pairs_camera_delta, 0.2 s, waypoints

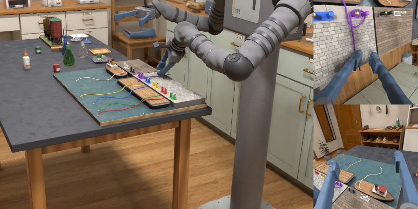R -130 -389 2049, -52 37 -77, -86 -25 45, 124. L 19 -151 1955, -39 53 75, -7 -83 55, 17. Camera 1430, 2 -93 -36

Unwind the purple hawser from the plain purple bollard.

R: position x=+0 y=+0 z=+0 | L: position x=+13 y=-4 z=+6 rotation rx=+0.1 ry=-0.4 rz=-0.1 grip=+1
